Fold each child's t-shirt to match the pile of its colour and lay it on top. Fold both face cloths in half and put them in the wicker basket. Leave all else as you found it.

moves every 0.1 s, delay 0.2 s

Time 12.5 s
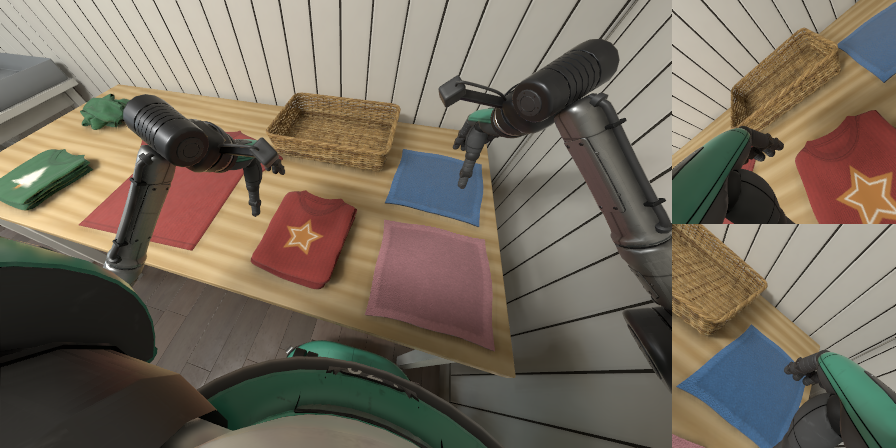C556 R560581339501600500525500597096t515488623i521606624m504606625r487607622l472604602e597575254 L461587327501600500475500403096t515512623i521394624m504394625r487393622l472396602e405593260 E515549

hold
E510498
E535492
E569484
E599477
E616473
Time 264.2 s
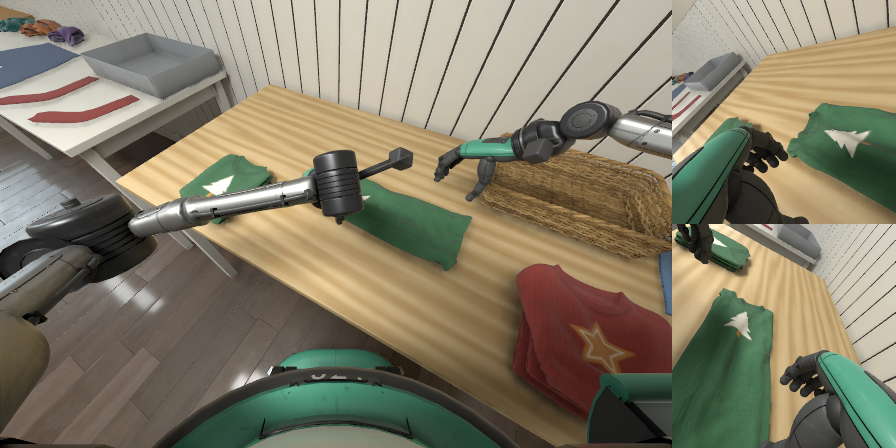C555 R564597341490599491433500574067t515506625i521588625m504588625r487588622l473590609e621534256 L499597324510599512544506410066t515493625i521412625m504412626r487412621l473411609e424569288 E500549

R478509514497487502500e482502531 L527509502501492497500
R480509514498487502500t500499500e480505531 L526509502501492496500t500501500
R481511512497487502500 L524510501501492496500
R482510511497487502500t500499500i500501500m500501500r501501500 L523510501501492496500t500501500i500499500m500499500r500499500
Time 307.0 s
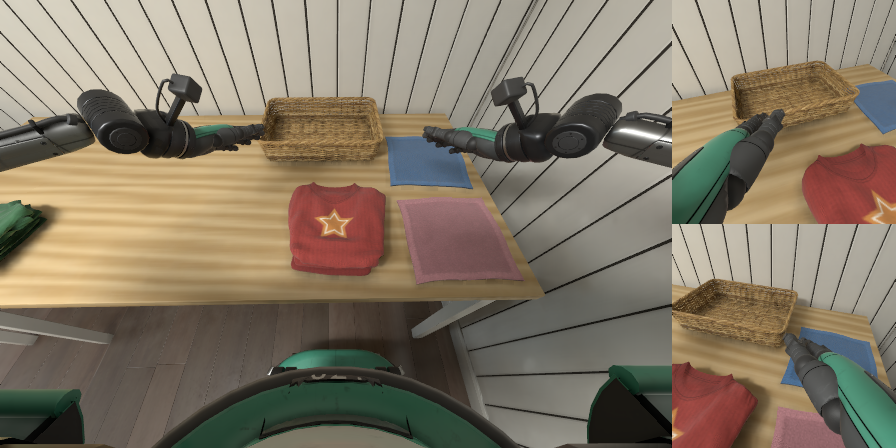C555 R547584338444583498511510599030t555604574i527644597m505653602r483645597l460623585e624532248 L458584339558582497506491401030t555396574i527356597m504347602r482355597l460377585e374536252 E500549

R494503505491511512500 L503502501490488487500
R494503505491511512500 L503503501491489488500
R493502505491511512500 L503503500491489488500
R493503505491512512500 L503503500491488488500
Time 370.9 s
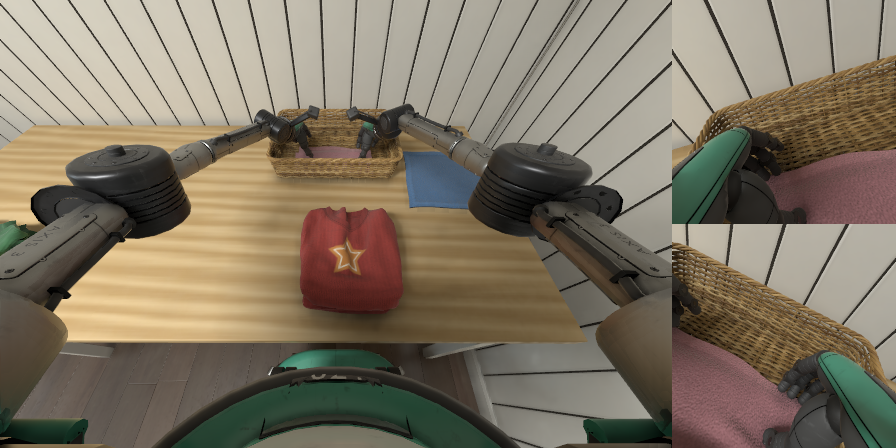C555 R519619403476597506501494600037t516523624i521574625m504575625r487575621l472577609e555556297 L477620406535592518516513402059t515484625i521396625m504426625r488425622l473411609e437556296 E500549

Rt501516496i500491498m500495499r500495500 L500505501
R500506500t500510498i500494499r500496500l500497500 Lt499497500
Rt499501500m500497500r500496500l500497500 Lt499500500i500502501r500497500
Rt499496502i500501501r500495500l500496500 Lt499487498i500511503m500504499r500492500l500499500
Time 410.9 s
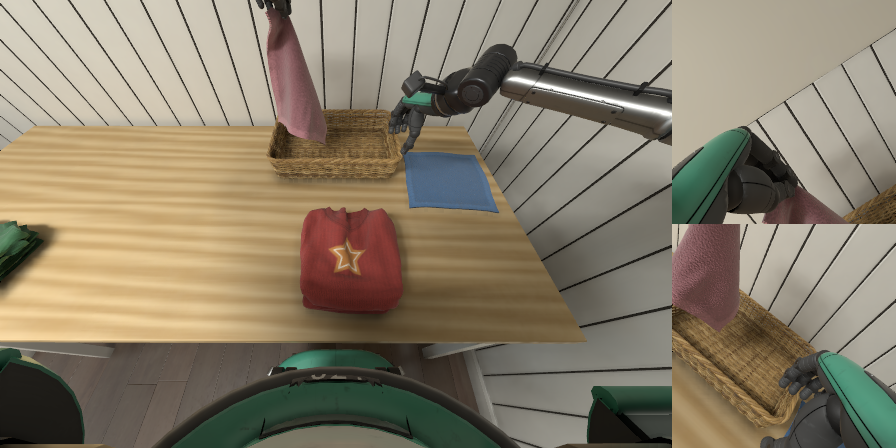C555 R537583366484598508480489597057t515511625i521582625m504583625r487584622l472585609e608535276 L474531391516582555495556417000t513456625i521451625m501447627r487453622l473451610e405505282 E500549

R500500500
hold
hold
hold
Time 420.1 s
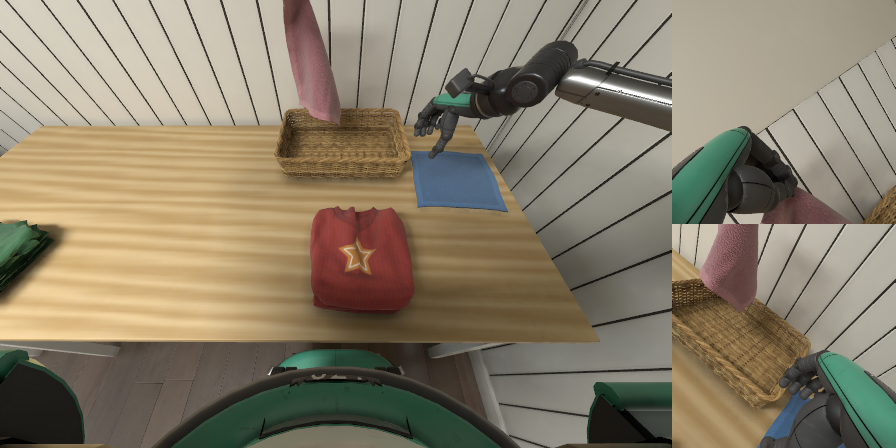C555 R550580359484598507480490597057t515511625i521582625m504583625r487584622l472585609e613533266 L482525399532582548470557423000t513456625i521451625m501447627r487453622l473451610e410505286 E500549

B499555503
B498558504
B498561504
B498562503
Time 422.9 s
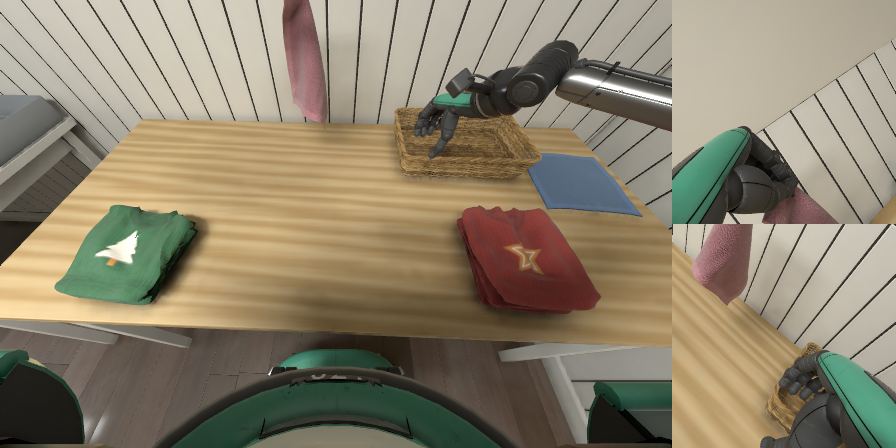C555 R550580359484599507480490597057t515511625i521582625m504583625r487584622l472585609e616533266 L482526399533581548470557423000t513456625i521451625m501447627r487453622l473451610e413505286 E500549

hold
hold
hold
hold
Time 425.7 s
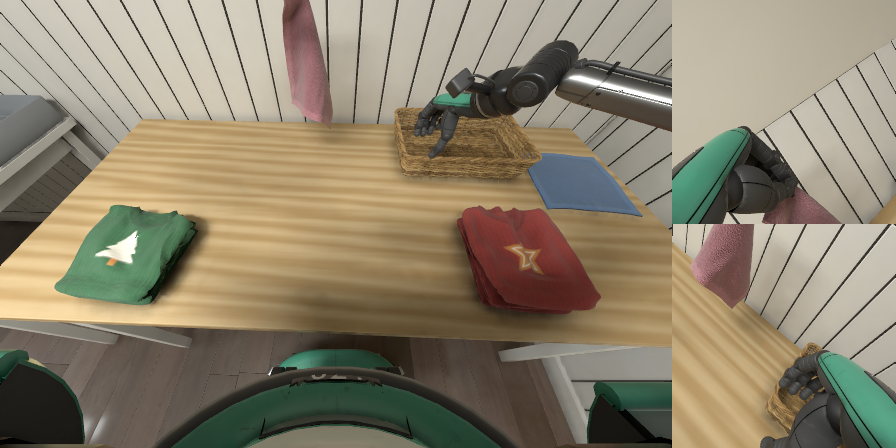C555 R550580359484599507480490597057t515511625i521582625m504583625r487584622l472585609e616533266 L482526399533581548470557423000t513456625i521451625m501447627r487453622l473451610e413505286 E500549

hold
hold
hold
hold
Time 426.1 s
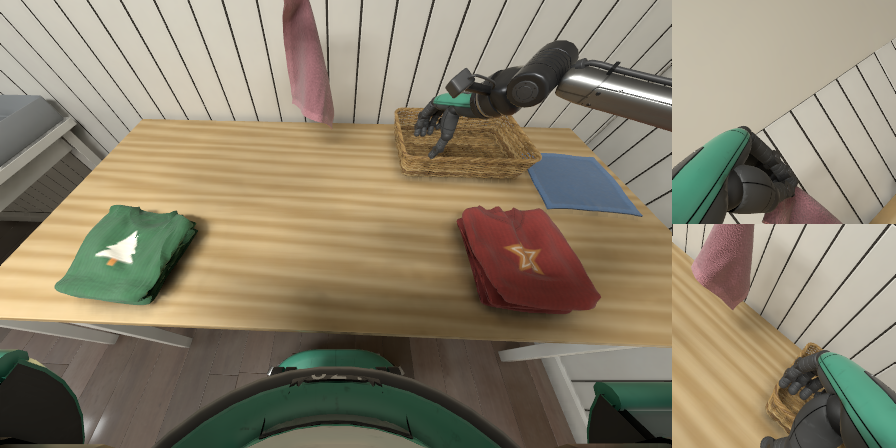C555 R550580359484599507480490597057t515511625i521582625m504583625r487584622l472585609e616533266 L482526399533581548470557423000t513456625i521451625m501447627r487453622l473451610e413505286 E500549

hold
hold
hold
hold
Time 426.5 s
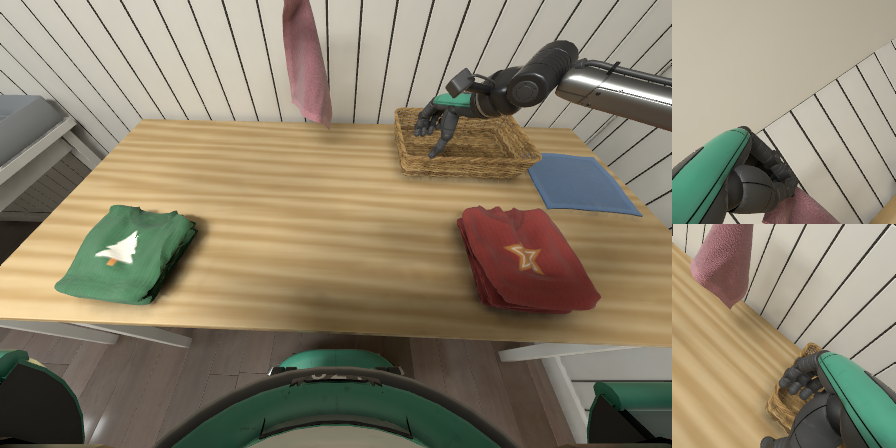C555 R550580359484599507480490597057t515511625i521582625m504583625r487584622l472585609e616533266 L482526399533581548470557423000t513456625i521451625m501447627r487453622l473451610e413505286 E500549

hold
hold
hold
hold
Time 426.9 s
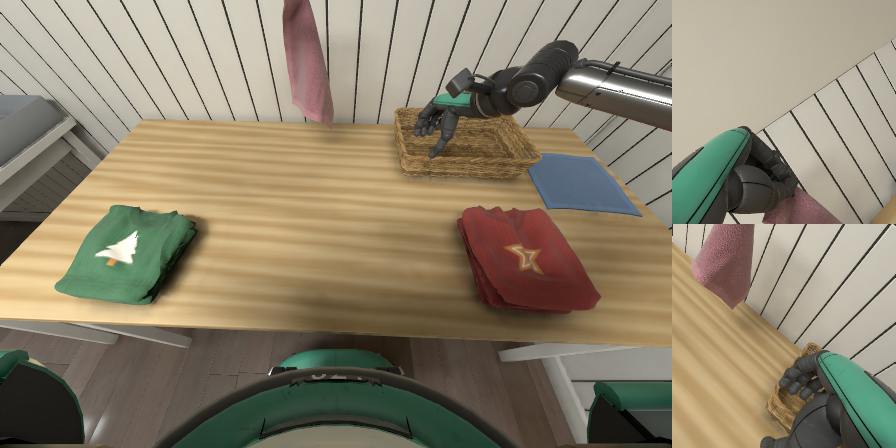C555 R550580359484599507480490597057t515511625i521582625m504583625r487584622l472585609e616533266 L482526399533581548470557423000t513456625i521451625m501447627r487453622l473451610e413505286 E500549

hold
hold
hold
hold
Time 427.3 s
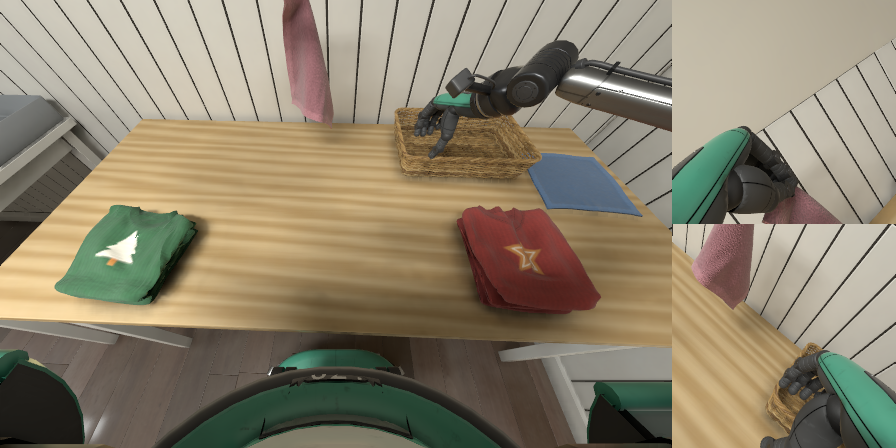C555 R550580359484599507480490597057t515511625i521582625m504583625r487584622l472585609e616533266 L482526399533581548470557423000t513456625i521451625m501447627r487453622l473451610e413505286 E500549

hold
hold
L504504502
L507509504
L511513507499500501500
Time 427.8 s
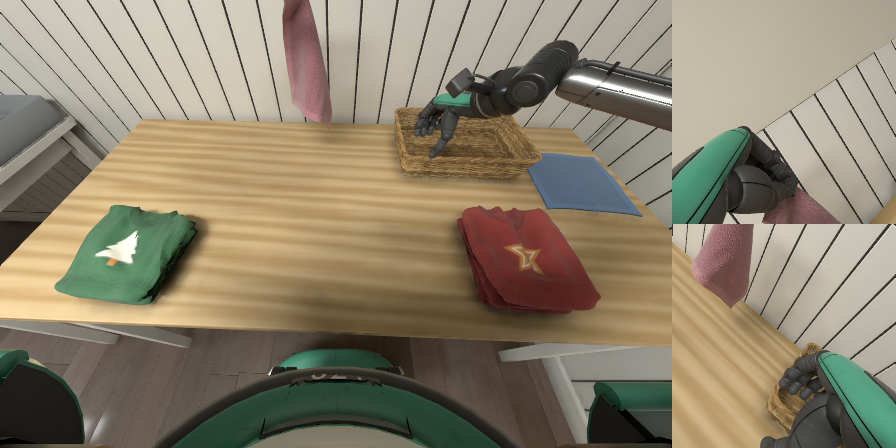C555 R550580359484599507480490597057t515511625i521582625m504583625r487584622l472585609e616533266 L482526399533581548470557424000t513456625i521451625m501447627r487453622l473451610e413505287 E500549

L513515509
L514518509499500500500
L513518509
L513519509
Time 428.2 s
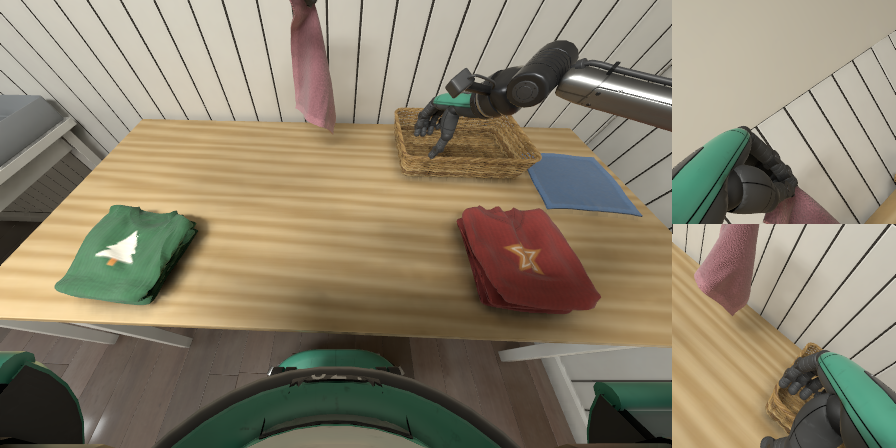C555 R550580359484599507480490597057t515511625i521582625m504583625r487584622l472585609e616533266 L487532402532582547470556423000t513456625i521451625m501447627r487453622l473451610e418508290 E500549

L511519508500500501500
L508519506499501501500
L506518503e507507504
L502516499e503499501
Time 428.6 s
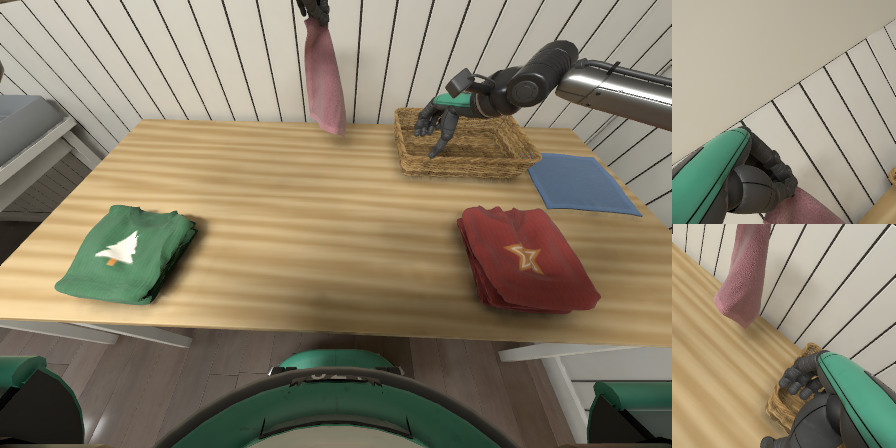C555 R550580359484599507480490597057t515511625i521582625m504583625r487584622l472585609e616533266 L493540406532583546469555422000t513456625i521451625m501447627r487453622l473451610e424513294 E500549

L499514494e497496499
L496513489499500500500e489498496
L495515485e483504496
L495516483499500501500
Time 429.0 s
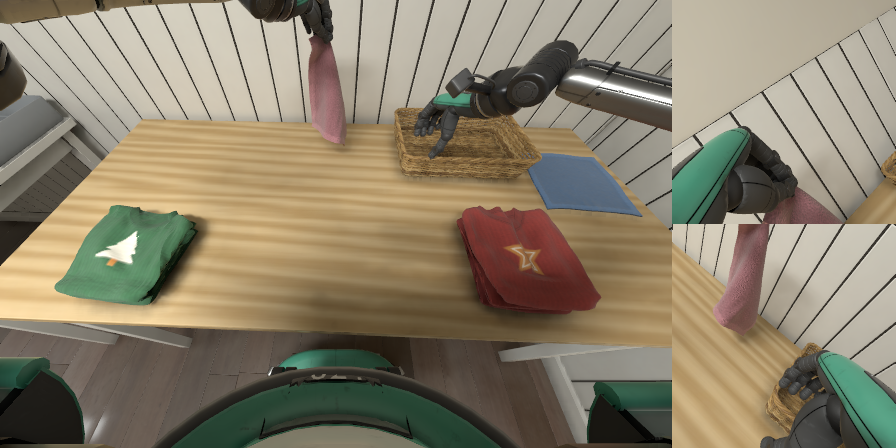C555 R550581359484599507480490597057t515511625i521582625m504583625r487584622l472585609e616533266 L493548405532583545468554422000t513456625i521451625m501447627r487453622l473451610e422513293 E500549

L495515483499500501500
L496516483
L495518483498500501500
L495518484
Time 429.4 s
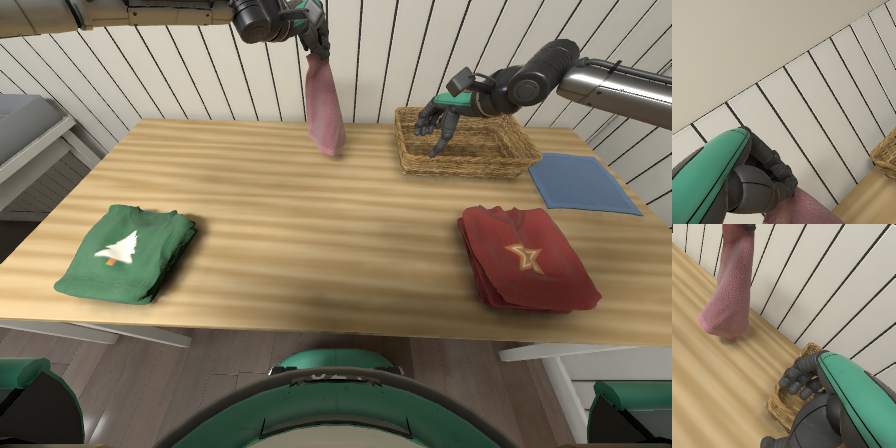C555 R550580359484599507480490597057t515511625i521582625m504583625r487584622l472585609e616533265 L491554397531584544468553421000t513456625i521451625m501447627r487453622l473451610e414516291 E500549

L495518484498500501500
L495520483
L494520482498501501500
L494520482498501501500
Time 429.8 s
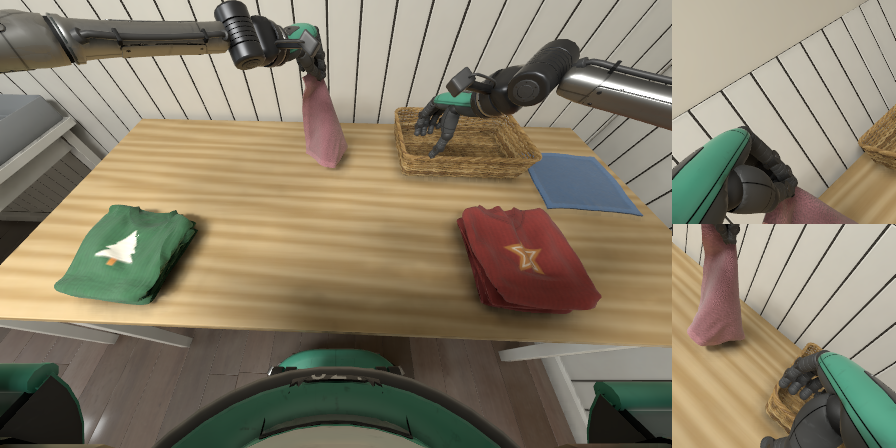C555 R550580359484599507480490597057t515511625i521582625m504583625r487584622l472585609e616533266 L489562390530586542468551420000t513456625i521451625m501447627r487453622l473451610e407521289 E500549

L494519482498500501500
L494520482498500501500
L494520482498500500500
L494520482498501500500e489508493
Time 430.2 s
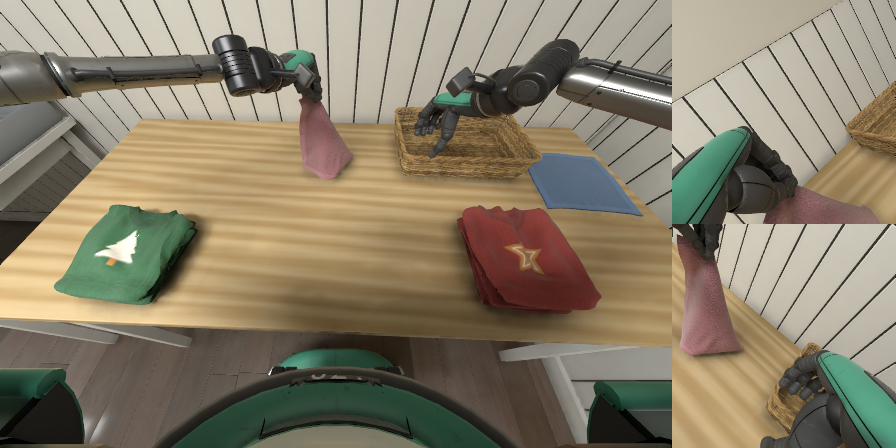C555 R550580359484599507480490597057t515511625i521582625m504583625r487584622l472585609e616533266 L486571382529587540467548419000t513456625i521451625m501447627r487453622l473451610e401527286 E500549

L494519482498501501500
L495518482498500501500
L495520482498500501500
L494519482498500501500
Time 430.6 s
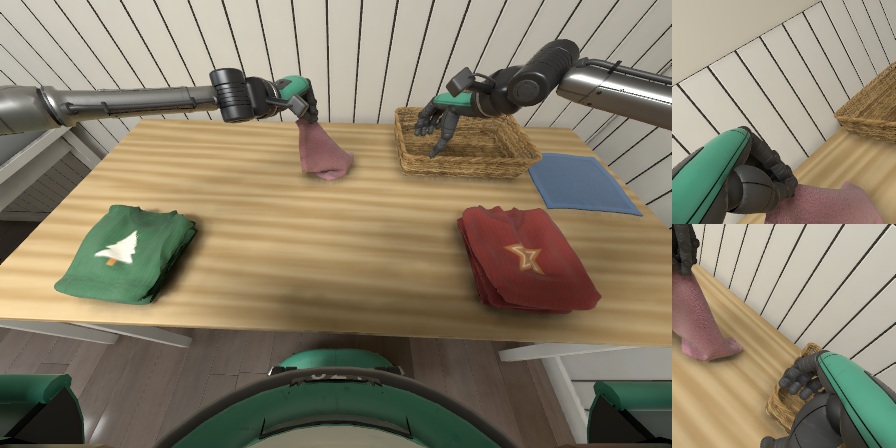C555 R550580359484599507480490597057t515511625i521582625m504583625r487584622l472585609e616533266 L484580375529588537466546418000t513456625i521451625m501447627r487453622l473451610e397531283 E500549

L494519481498500501500
L494518482498501501500
L494518482498501501500
L494517482498500501500
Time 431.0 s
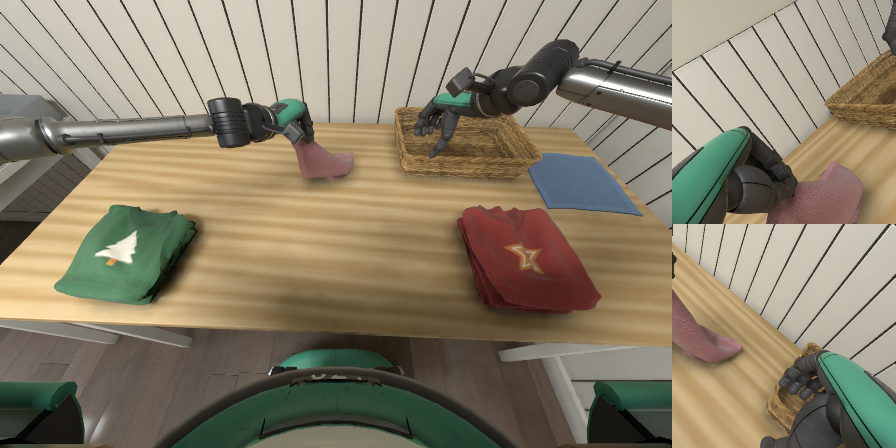C555 R550580359484599507480490597057t515511625i521582625m504583625r487584622l472585609e616533266 L481588366527590535465543417000t513456625i521451625m501447627r487453622l473451610e392535279 E500549

L494516482498500501500
L495516481498500501500e493504492
L494515481498500501500
L494515480
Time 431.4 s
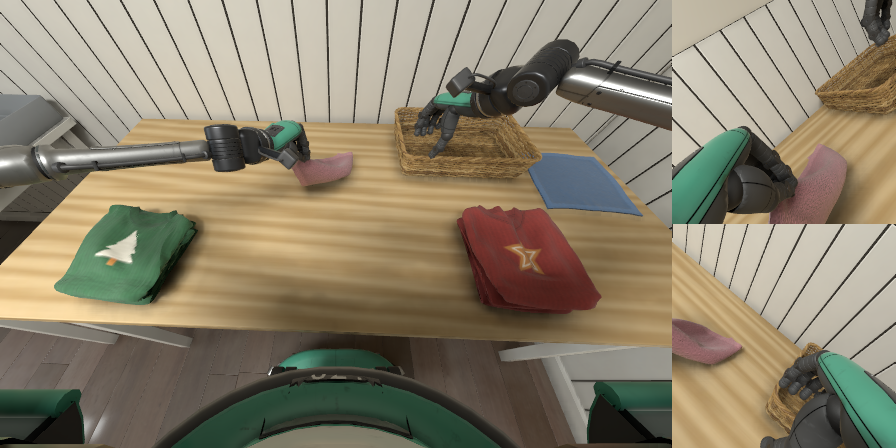C555 R550580359484599507480490597057t515511625i521582625m504583625r487584622l472585609e616533266 L478595359526591533464541416000t513456625i521451625m501448627r487453622l473451610e389538275 E500549

L494515480498501501500
L494515480
L494514481498500501500
L494513482498500501500
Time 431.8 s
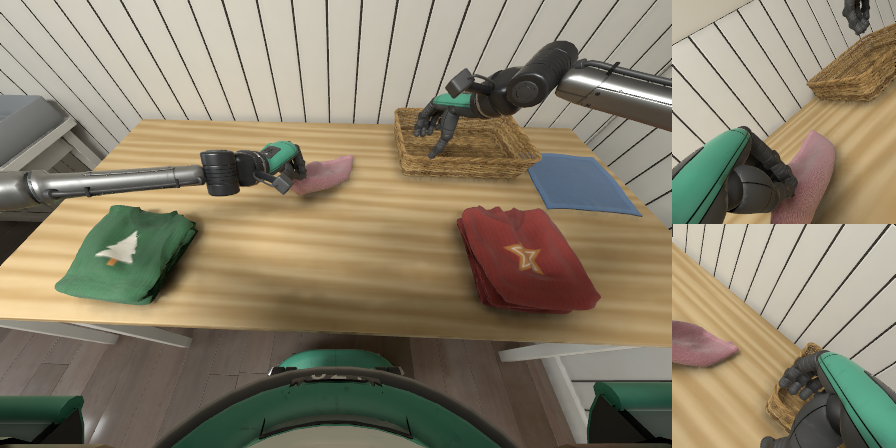C555 R550580359484599507480490597057t515511625i521582625m504583625r487584622l472585609e616533266 L476602350525592530463538415000t513456625i521451625m501448627r487453622l473451610e385542271 E500549

L495511483498500501500
L495509486498500501500
L497507489498501500500
L498504494
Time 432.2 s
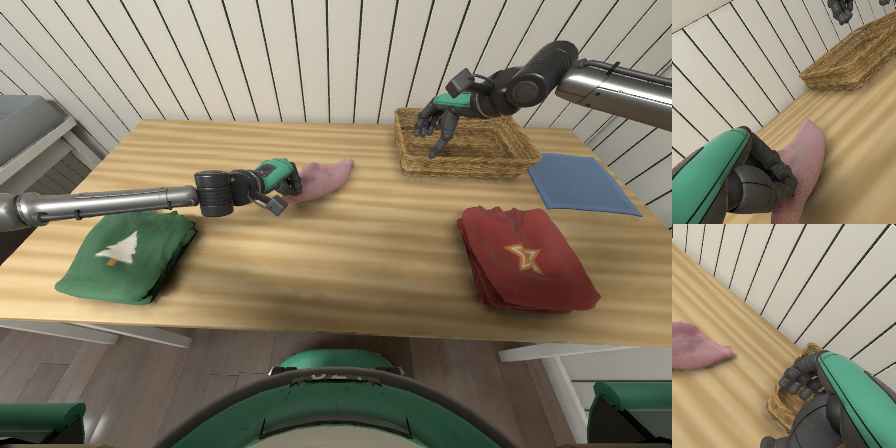C555 R550580359484599507480490597057t515511625i521582625m504583625r487584622l472585609e616533266 L474608342524593528463536414000t513456625i521451625m501448627r487453622l473451610e383543267 E500549

hold
L500500500
hold
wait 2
R498501497503499500500 L501494501500498500500
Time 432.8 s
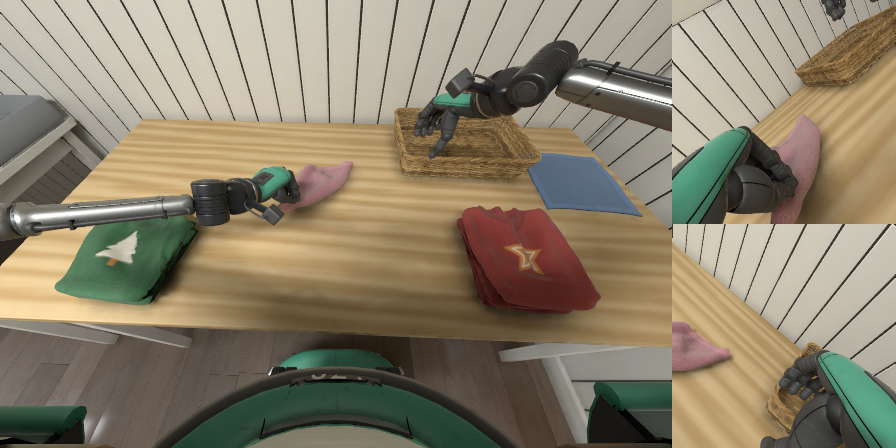C555 R550580359484599507480490597057t515511625i521582625m504583625r487584622l472585609e616533266 L473609340524593527462534414000t513456625i521451625m501448627r487453622l473451610e382544266 E500549

R496503494506497501500t500501500r500499500 L501488501501497500500e501495502
R494505491507496501500 L502483501501497500500e500491502
R493506489507496501500i500499500l500499500 L502481502501497500500
R491507488507497501500 L503478503501497499500
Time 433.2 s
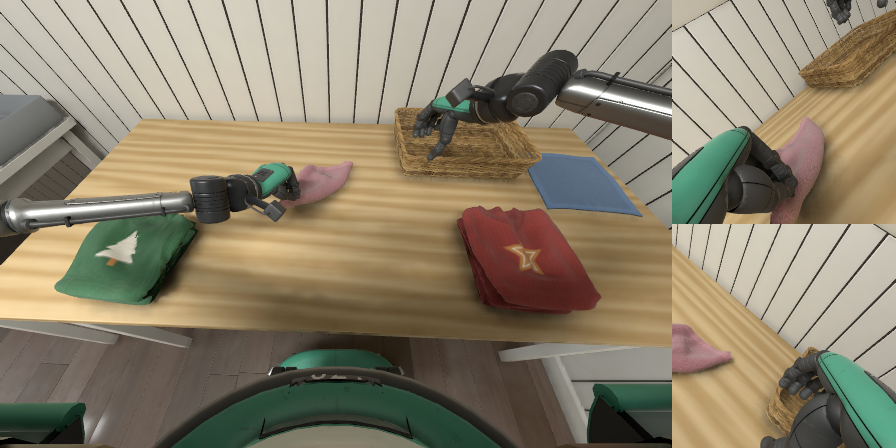C555 R549581357483598513477483596057t515511625i521582625m504583625r487583622l472585609e618534263 L473605341523593528465535413000t513456625i521451625m501448627r487453622l473451610e382542266 E500549

R491508487507497501500 L502476503502497499500
R490509486507496501500m500499500 L502476503502497499500
R489509485507496501500m500499500 L503476503501497500500
R488509485506496501500 L503476504501497500500
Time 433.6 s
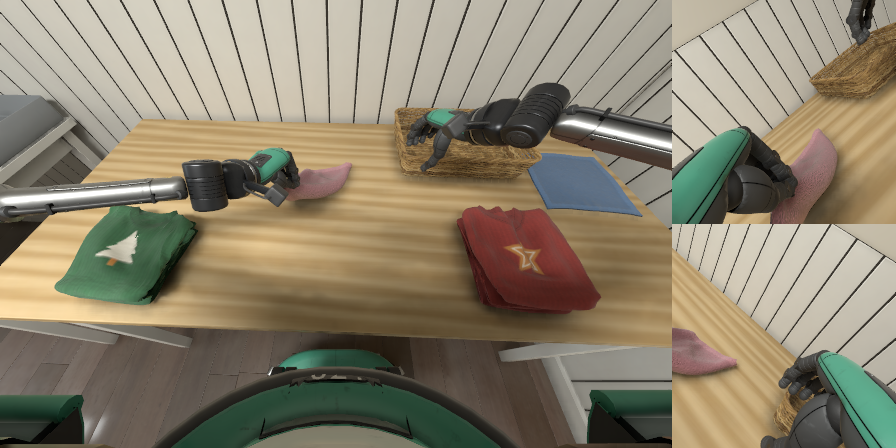C555 R545585352481596523472473592056t515511625i521582625m504583625r487583622l472584609e620537258 L474595342523592532469538413000t513456625i521451625m501447627r487453622l473451610e382539266 E500549

R489509485506497501500r500499500 L504477505501497499500
R489510484507497501500t500501500 L504478506501497499500e503490505
R489510484507496500500t501500500l500499500 L504478507502497500500
R489510485507496500500t500504500i500497500m500498500 L505479508502497500500
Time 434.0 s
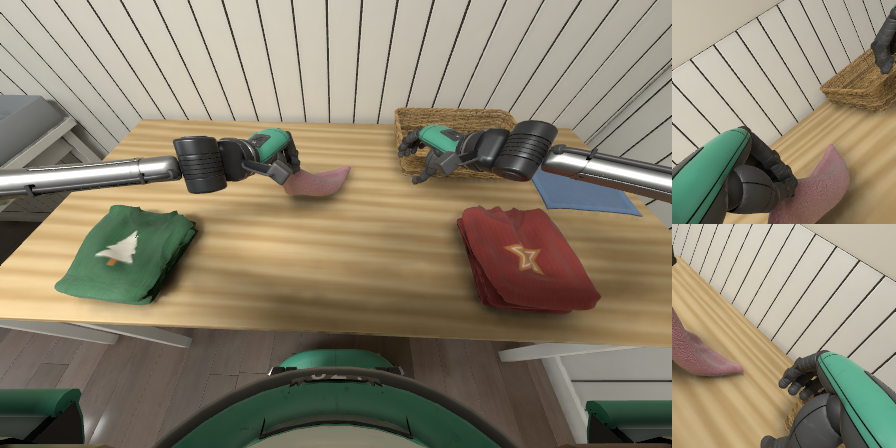C555 R540589346479592531468463587056t515511625i521582625m504582625r487582622l472584609e621540255 L476585345522591534474539412000t513456625i521451625m501447627r487453622l473451610e383536268 E500549

R489510486506496501500t500501500i500499500m500499500 L507478509502497499500
R489509486506497501500 L507478510502497499500
R490508487507497501500r500499500 L507479511502497500500
R492508489507496501500 L507481511502497500500
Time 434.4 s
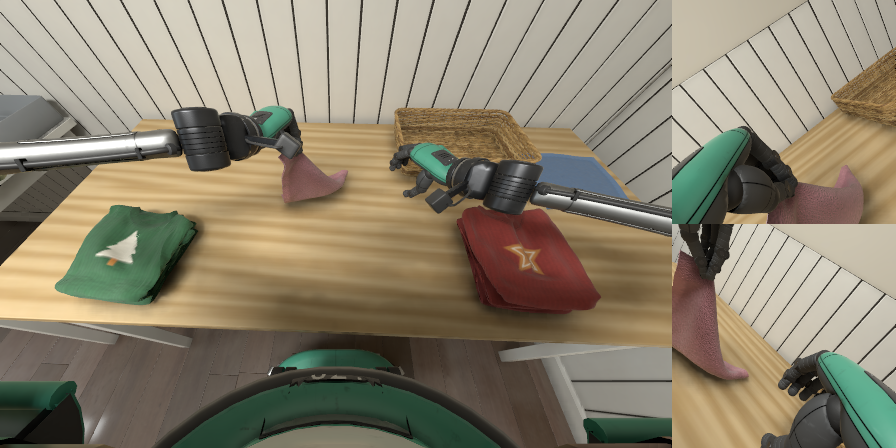C555 R535593340476589539463454581053t515513625i521580625m504581625r487582622l472583609e622543252 L478576349522590538478542412000t513456625i521451625m501447627r487453622l473451610e385533271 E500549

R493507490507496501500 L507482510502497499500e508491509
R494506491507497501500 L506485508502497499500
R495505492506497501500 L504488506
R497502495504498500500 L502493503501499500500
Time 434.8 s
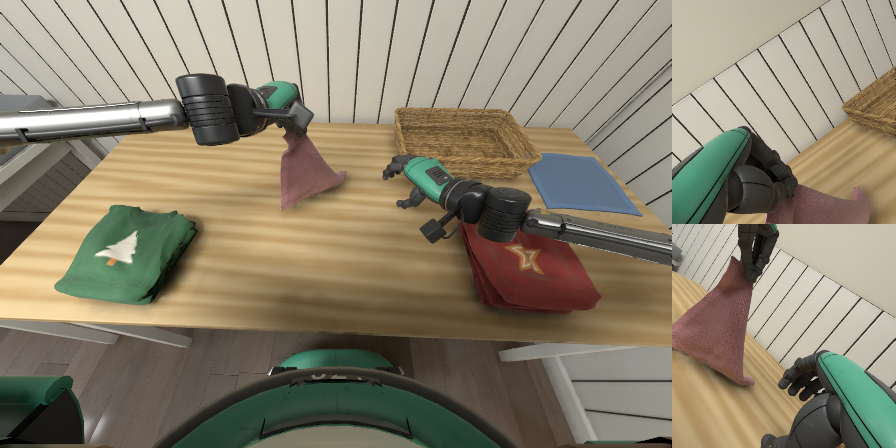C555 R531596336473584547460445574053t515513625i521580625m504581625r487581622l472583609e622546250 L481568353520589541482544412000t513456625i521451625m501447627r487453622l473451610e389529275 E500549

hold
hold
hold
hold
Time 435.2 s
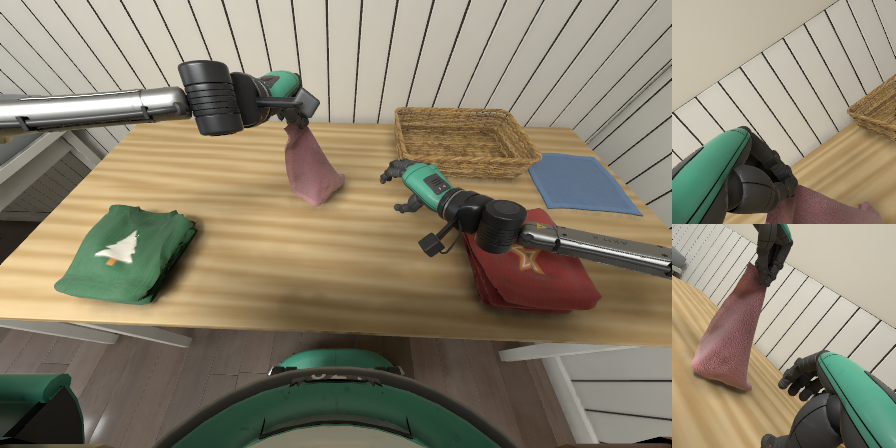C555 R531596335472582550459443571053t515513625i521580625m504581625r487581622l472583609e622547249 L482567354520589542483545412000t513456625i521451625m501447627r487453622l473451610e389529276 E500549

hold
L500499499
hold
hold
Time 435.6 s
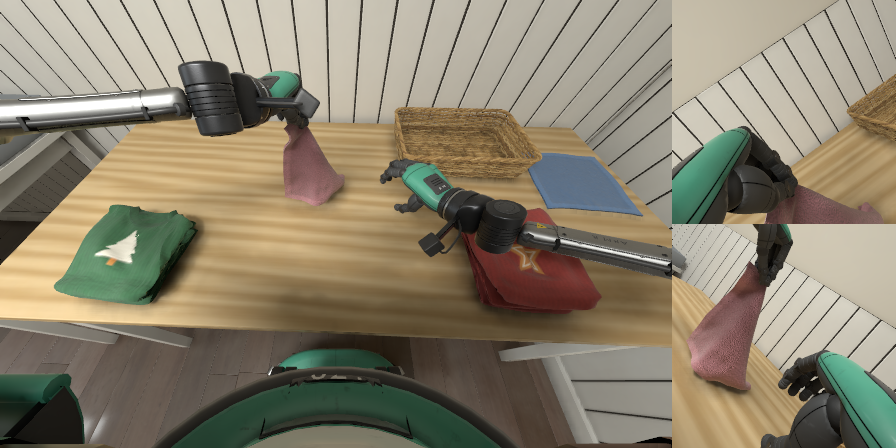C555 R531596335472582550459443571053t515513625i521580625m504581625r487581622l472583609e622547249 L482567354520589542483545412000t513456625i521451625m501447627r487453622l473451610e389529276 E500549

hold
hold
hold
hold
